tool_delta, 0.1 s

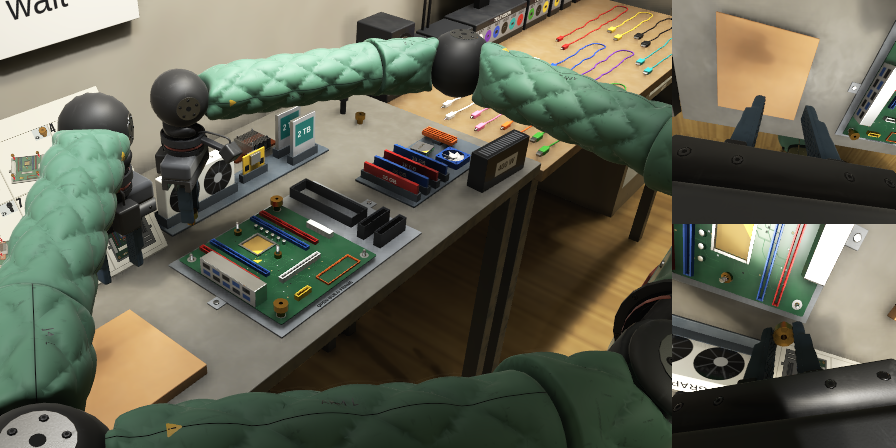R -222 723 1064, 0 100 0, -12 0 -99, 21. L -273 648 819, 1 100 0, 65 -1 76, 42. Camera 823, 2 57 82, 100 -3 0

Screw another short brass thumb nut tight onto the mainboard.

R504519530500500488479 L500500500
